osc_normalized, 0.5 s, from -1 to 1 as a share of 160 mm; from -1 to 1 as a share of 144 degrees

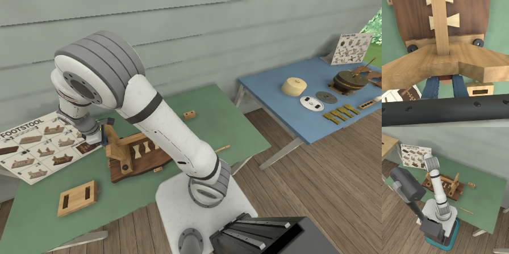R 453 348 212, 0 0 -100, -100 7 0, 21. Base. Camera -12 117 777, 52 -27 -81, -46 -89 0

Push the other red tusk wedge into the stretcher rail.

[-0.002, -0.001, 0.021, 0.000, 0.000, 0.000, 0.33, 0.000, 0.000, 0.000]
